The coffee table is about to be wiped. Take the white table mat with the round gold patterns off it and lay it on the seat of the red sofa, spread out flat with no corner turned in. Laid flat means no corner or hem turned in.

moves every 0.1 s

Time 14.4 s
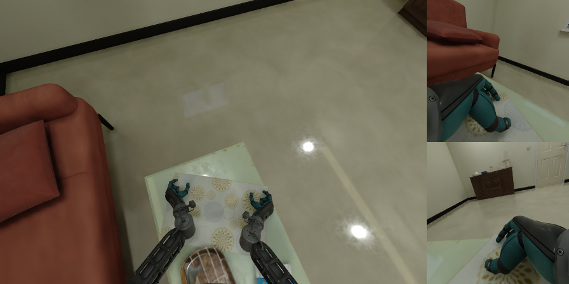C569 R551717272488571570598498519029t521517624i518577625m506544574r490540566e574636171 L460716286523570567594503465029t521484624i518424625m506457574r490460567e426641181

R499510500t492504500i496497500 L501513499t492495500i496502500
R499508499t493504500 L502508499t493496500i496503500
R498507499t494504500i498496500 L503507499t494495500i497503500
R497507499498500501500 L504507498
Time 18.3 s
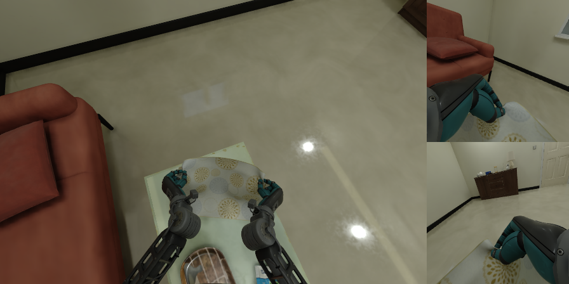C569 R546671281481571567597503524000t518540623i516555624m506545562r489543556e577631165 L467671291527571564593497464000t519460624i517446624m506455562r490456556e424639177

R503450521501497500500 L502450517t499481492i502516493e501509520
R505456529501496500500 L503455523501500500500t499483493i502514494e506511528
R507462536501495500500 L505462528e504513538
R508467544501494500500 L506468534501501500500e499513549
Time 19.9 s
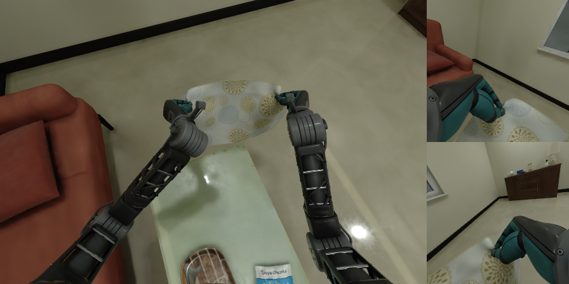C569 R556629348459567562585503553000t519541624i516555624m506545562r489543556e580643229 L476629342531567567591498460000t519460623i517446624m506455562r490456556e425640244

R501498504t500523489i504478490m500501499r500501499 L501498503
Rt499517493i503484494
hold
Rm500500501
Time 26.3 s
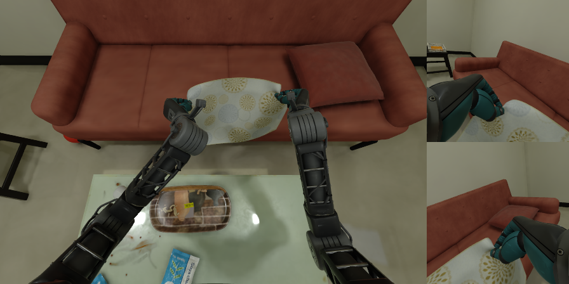C569 R556629348459567562585503553000t519540624i518554625m506546562r489543556e580643230 L476629342532567567591498459000t517458624i517446625m507455562r490456555e425639245

hold
hold
R500504500e500504500 L500504500e500504500
R500510500e500510500 L500510500e500510500
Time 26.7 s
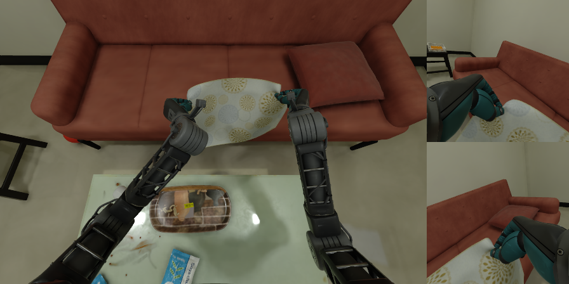C569 R556629348459567562585503553000t519540624i518554625m506546562r489543556e580642230 L476629342532567567591498459000t517458624i517446625m507455563r490456556e425639245

R500518500e500518500 L500518500e500518500
R500523500e500522499 L500523500e500522499
R500529500e500524497 L500529500e499524497
R500527500e500523497 L500527500e499523498
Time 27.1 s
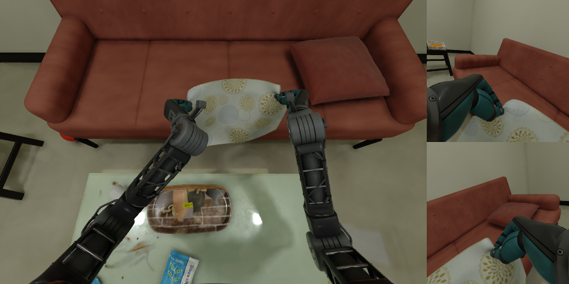C569 R556630348459567562585503553000t519540624i518554625m506546562r489543556e580642230 L476631342532567567591498459000t517458624i517446625m507455563r490456556e425639244

R500524500e500522499 L500524500e499523499
R500521500e500522500 L500521500e500522500
R500521500e500522500 L500521500e500522500
R500521500e500522500 L500521500e500522500
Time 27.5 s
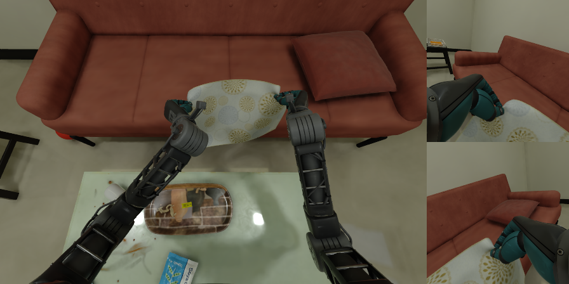C569 R556630348459567562585503553000t519540624i518554625m506546562r489543556e580642229 L476631342532567567591498459000t517458624i517446625m507455563r490456556e425639244

R500522500e500522500 L500522500e500522500
R500522500e500522500 L500522500e500522500
R500521500e500522501 L500521500e500522501
R500521500e500522501 L500521500e500522501
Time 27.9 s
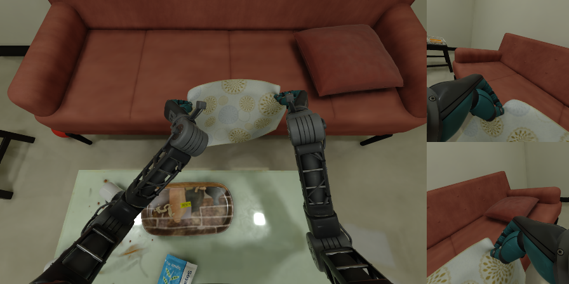C569 R556630348459567562585503553000t519540624i518554625m506546562r489543556e580642229 L476630342531567567591498460000t517458624i517446625m507455563r490456556e425639244

R500518500e500522502 L500518500e501522502
R500513500e500519504 L500513500e501519503
R500506500 L500506500
hold
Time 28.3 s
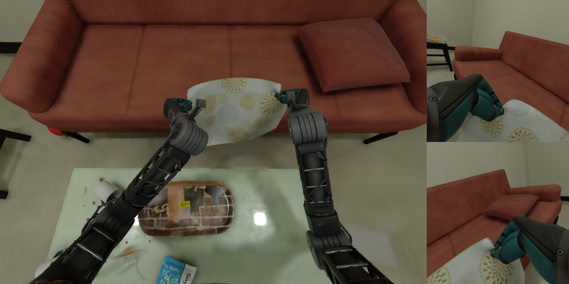C569 R556628348459567562585503553000t519540624i518554625m506546562r489543556e580643230 L476628342532567567591498459000t517458624i517446625m507455563r490456556e425639245

hold
hold
hold
hold
hold
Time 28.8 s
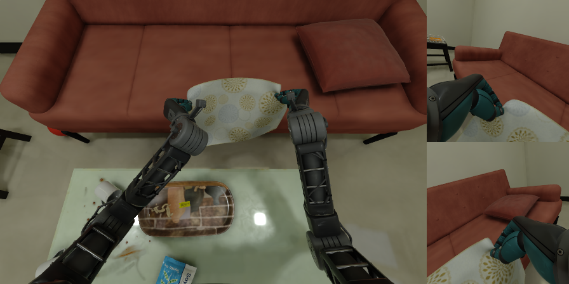C569 R556629348459567562585503553000t519540624i518554625m506546562r489543556e580643230 L476629342532567567591498459000t517458624i517446625m507455563r490456556e425639245

hold
B503500499
B513500497
B528500494
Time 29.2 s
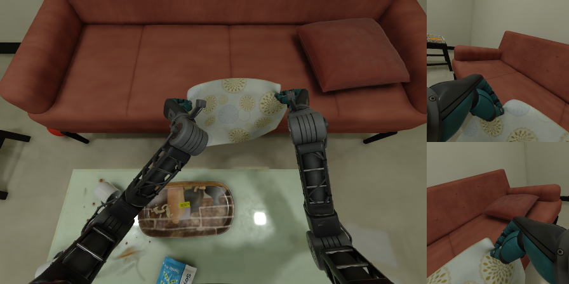C569 R556629347459567562585503553000t519540624i518554625m506546562r489543556e580643230 L476629342531567567591497459000t517458624i517446625m507455563r490456556e425639244

B544500491
L500497509 B555500489
B562500487
B565501487
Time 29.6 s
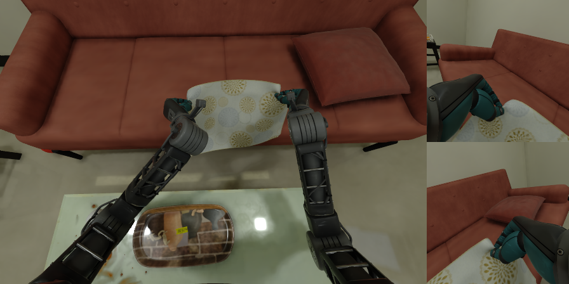C569 R556629348459567562585503553000t519540624i518554625m506546562r489543556e580643227 L476629343531567567591498460000t517458624i517446625m507455563r490456556e425640241

B563502487
B557502488
B546502490
B533502493
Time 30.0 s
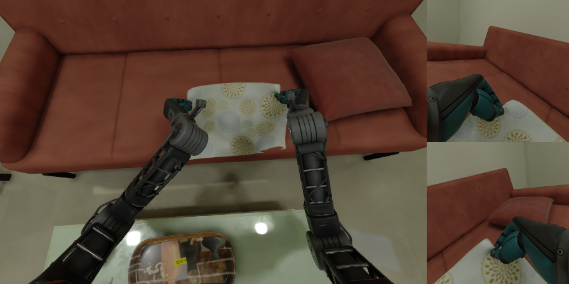C568 R556628348459567562585503553000t519540624i518554625m506546562r489543556e580643228 L476629343531567567591498460000t517458624i517446625m507455563r490456556e425640242

B518501496
hold
hold
hold
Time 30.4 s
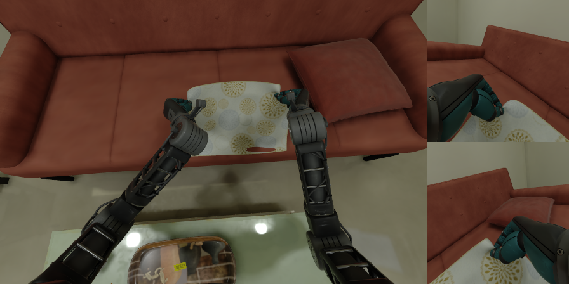C569 R556629348459567562585503553000t519540624i518554625m506546562r489543556e580643231 L476629342532567567591497459000t517458624i517446625m507455563r490456556e425639245

hold
hold
hold
hold
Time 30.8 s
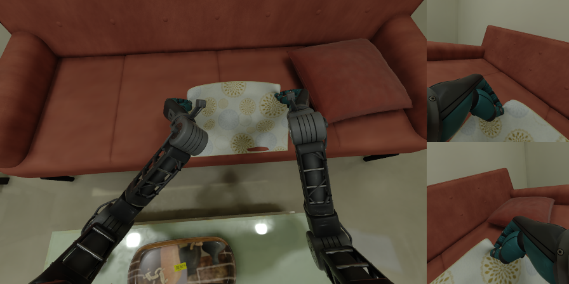C569 R556629348459567562585503553000t519540624i518554625m506546562r489543556e580643230 L476629342532567567591498459000t517458624i517446625m507455563r490456556e425639245

hold
hold
R500503505 L499503505
R499507512 L499507512
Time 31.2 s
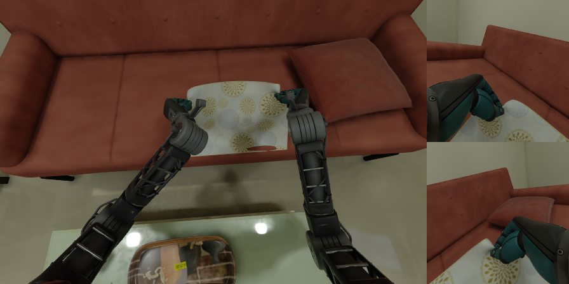C569 R556630349459567562585503553000t519540624i518554625m506546562r489543556e580643231 L476630343531567567591498460000t517458624i517446625m507455563r490456556e425639245

R498513521 L499513521501500500500e497496508
R498519529501500501500 L498519529e491490516
R497525538 L496524538501500499500e492489518
R497528543502500501500t498522490i502480490 L495528545501500499500t501479491i504520491e500490517
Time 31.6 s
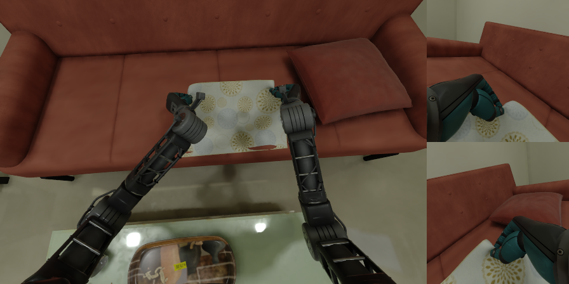C569 R555638361458566562585503553000t519540624i518554625m506546562r489543556e578642236 L475638356532566568591498460000t517458624i517446625m507455563r490456556e423636250

R496530546t499526488i503477488e497491528 L496531547501501499500t501475488i504524488e505491517
R497531546t500530485i504473485e502487530 L497532546502501499500t503471485i506527485e501486523
R499532545501501500500t501533482i505470482e497486531 L497533544t503468482i506530482e503485524
R498533543t502536479i507467479e496485530 L495533543t504465479i507533479e510486522
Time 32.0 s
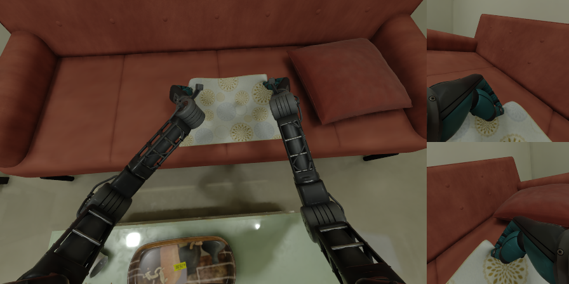C569 R554649377458565563585503553000t518540624i516554624m506546562r489543556e576637248 L474649372533565569591498459000t517458624i517447624m507455563r490456556e424631259

R496536540501500501500t503538478i508466478e495483531 L496535540t504463478i508534478e518488519
R497536536e496480531 L496536536e521487519
R498535532e493480530 L499535531e523486518
R499533528e488481528 L499533527
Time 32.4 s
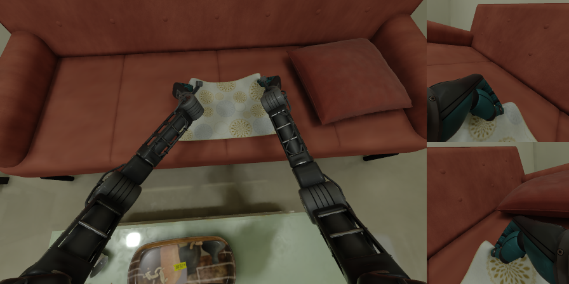C569 R553665394458564564585503553000t518541624i516554624m506546562r489543556e574630260 L473665388533565569591497459000t517457624i517447624m507455563r490456556e432626266

R499531522e484484523 L498530522
R498528515e483486518 L498527516
R498523508 L499523509
R499518504t502535480i507468480 L500518504t504467481i507531481
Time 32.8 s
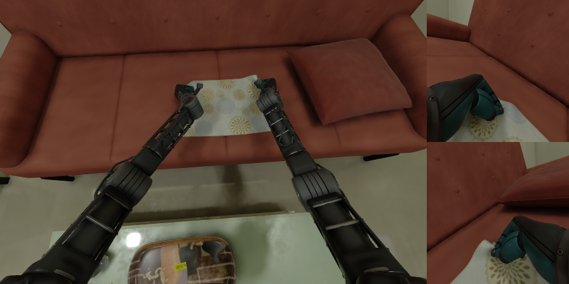C569 R552675399458564564585503553000t518541624i516554624m506546562r489543556e568624268 L472675394533565569591498459000t517457623i517447624m507455563r490456556e441621271

R501512502t500528486i505474486m500500499r500501499 L500512502t502473486i505525486m500500499r500500499
R499508502t499520491i503482492 L500510501t501481492i503518492
R500506501t499520492 Lt501477490i504521490
R500505500t499524489i503478489 Lt501473487i504525487
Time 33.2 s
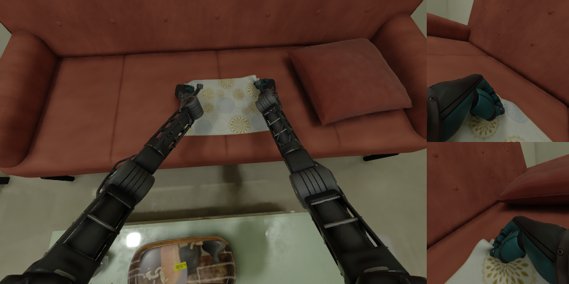C569 R552677400458564564585503553000t521540624i522554625m506545561r489544554e566622270 L473676395533564569591498458000t518458624i518447625m507455562r490456555e443619272

Rt498528486i500474486m500500501r500500501 Lt501469483i504529483m500500501r500500501
Rt499532483i501471483 Lt503466480i506532480
Rt502535480i506467480 Lt503463477i507535477
Rt503538477i507465477 L499510496499499500500t504463477
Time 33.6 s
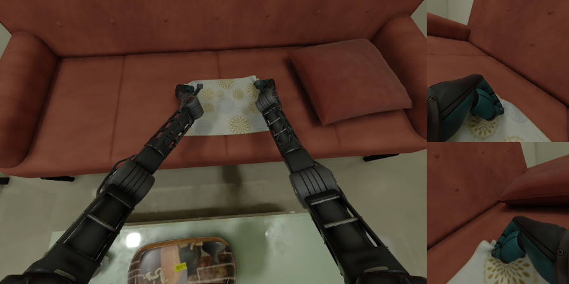C569 R552677401458564564585502553000t518541624i517554625m506545562r489544555e566622270 L473676395533564569591498458000t517457624i517447624m507455563r490457555e443619272

hold
hold
hold
Lt503462477i507535477
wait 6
Lt503462477
hold
hold
L500509496
hold
hold
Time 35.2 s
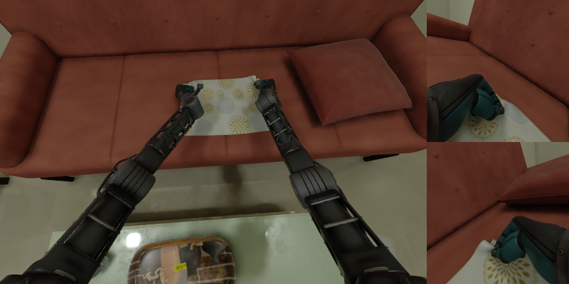C569 R552677400458564564585503553000t518541624i517554625m506545562r489544555e566622270 L473676395532564570591498459000t518458624i517448624m507455563r490457555e444619272

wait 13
Rt503535480i507467480m500499501r500499501 L499508496t502464479i506532479r500500501
R502505498t500516492i503485492m500500502r501498504 L499506497t499483491i502514492m500502503r500502504
R505505499t498487500i499512500m500500506r501497507 L496505498t497513500i499486501m500501508r500502508
R507505500t497472501i498526501m500499510r501498509 L493505499t497529501i498472501m500501507r500502506
R510505502t496469501i495529501m500498508r500499509 L489505500t497532500i499470501r500501507
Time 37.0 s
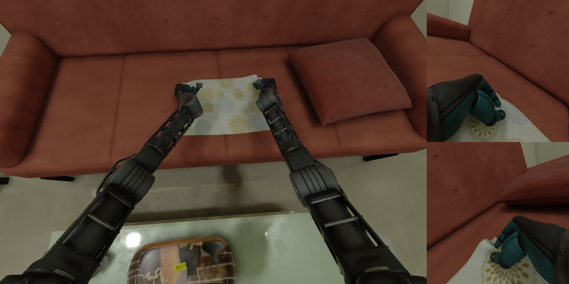C569 R553677401458564564585502553015t517527624i517568625m506544570r490540562e566622271 L472675396533564569591498459011t517472624i516435624m507456570r490459561e443619273

R511505503t497471499m500499506r500500508 L487505501t497530499i499470500m500500502r500500508
R511506503t497480498i497516499r499501506 L486505502t497521498i499477499m500500504r500500508
R511506502t498487498i497512499 L486505502t497513498i498482499
R512505502t498494499 L487504502t499504500i499495500r500499502
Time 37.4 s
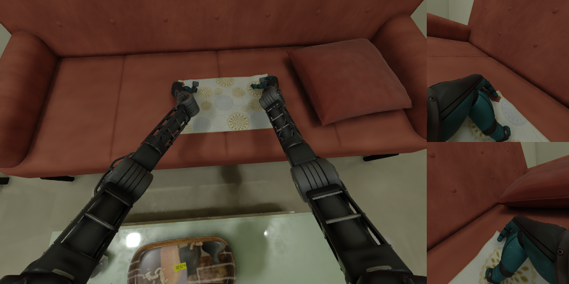C569 R557676404458564565585502553046t514503623i516582625m506544574r490540569e566618273 L468675398533564569591498459048t515497623i516411624m507456573r490461568e442618274

R512502502t501509501i500491500m500500499r500500498 L488501501t500482501i500520500m500500499r500500498
R510494500t502529499i502473496m500500497 L490492499t502464497i502537495m500500497r500500497
R507483498t503544493i504460488r501500497 L494482497t503453490i504545488
R506473490t503539490i504465487m500500497r501500497 L497473489t500505500i499490501m500500502
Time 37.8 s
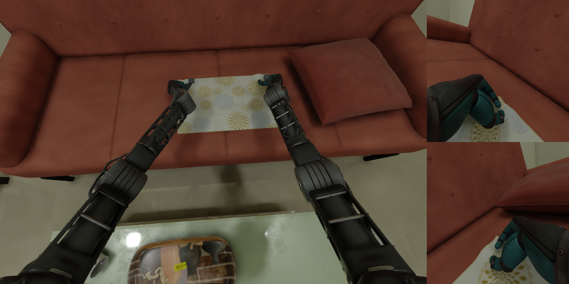C569 R560672404458564564585503553000t516535620i518551618m506544571r490540566e568618274 L464671398533565569591497459000t516461619i518450618m507456571r490460566e438619273

R507469480t499486502i498523504m500500502r500500499 L498470480t499521503m500500502r500499500
R511468467e537527463 L496468467e461521475
R511467457500500500500i497531507m500500503e539524459 L495467456m500500501e459520471
R512467452i497511501r500500501e539519458 L494468450e461518469
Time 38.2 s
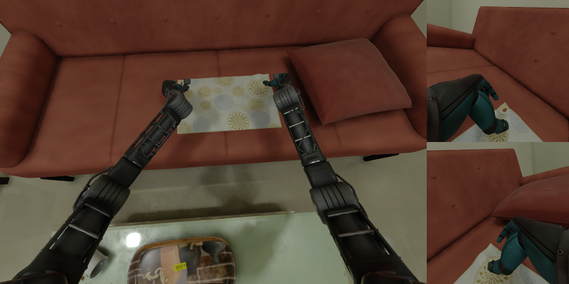C569 R563660393458564564585503553031t515516624i516578625m506544573r490540566e581628260 L463659386532565569591497459033t515486624i515420625m507456573r490459566e424627264

R513467452t500497500e535514460 L495467451e467514470
R514467454e533508462 L495467453e470510473
R514466455e532504464 L494466454
R513466455e530501466 L494467453
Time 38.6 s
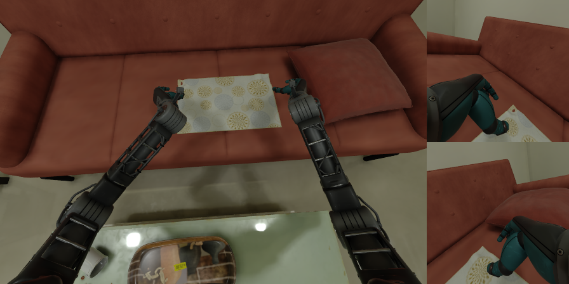C569 R569645372458564564585503553035t515513624i515581626m506544574r490540566e594632244 L460644364533564569591497459034t515487624i515419625m507456574r490459566e411632253

R513468456e528498468 L494468454
R511474464e522497474 L496475462
R508482475e516497482 L496482474
R505491488 L498490488
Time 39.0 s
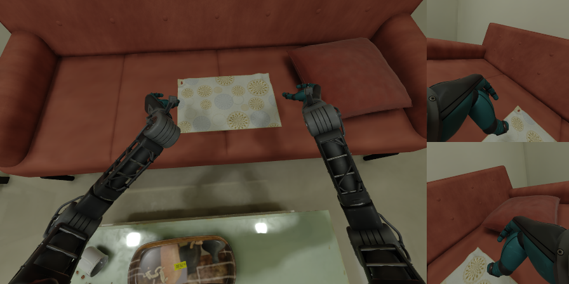C569 R573636358458564564585503553035t515513624i515581626m506544574r490540566e603632234 L458635350533564569591497459034t515487624i515419625m507456574r490459566e404632246

hold
R500499501
hold
hold
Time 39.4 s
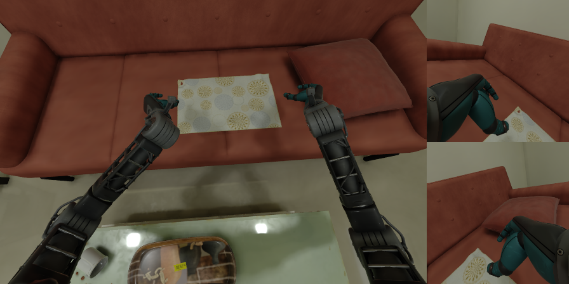C569 R573635358458564564585503553035t515513624i515581626m506544574r490540566e604631233 L458634350533564569591497459034t515487624i515419625m507456574r490459566e404632246

hold
hold
hold
hold
hold
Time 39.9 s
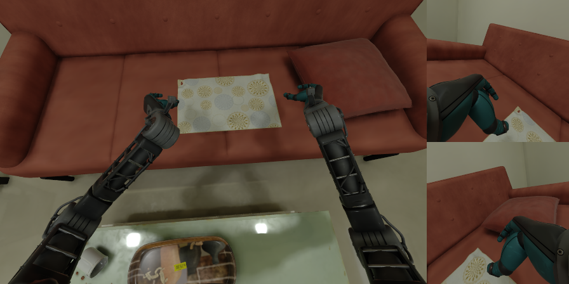C569 R573635358458564564585503553035t515513624i515581626m506544574r490540566e604631233 L458634350533564569591497459034t515487624i515419625m507456574r490459566e404632246

hold
hold
hold
hold
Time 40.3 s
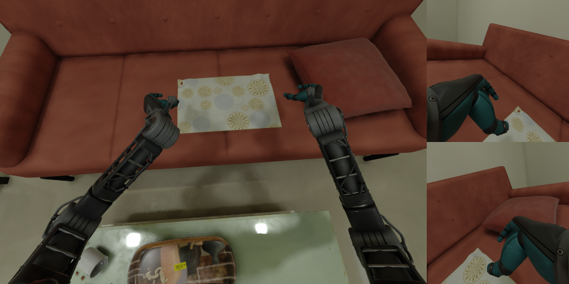C569 R573635358458564564585503553035t515513624i515581626m506544574r490540566e604631233 L458634350533564569591497459034t515487624i515419625m507456574r490459566e404632246

hold
hold
hold
hold
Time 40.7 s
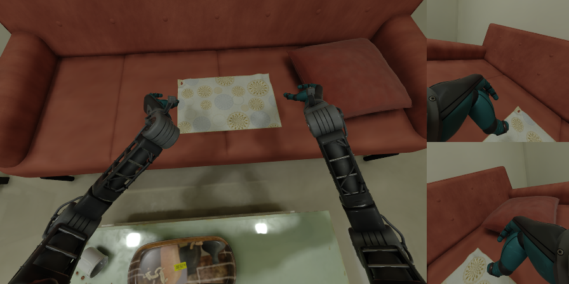C569 R573635358458564564585503553035t515513624i515581626m506544574r490540566e604631233 L458634350533564569591497459034t515487624i515419625m507456574r490459566e404632246

done
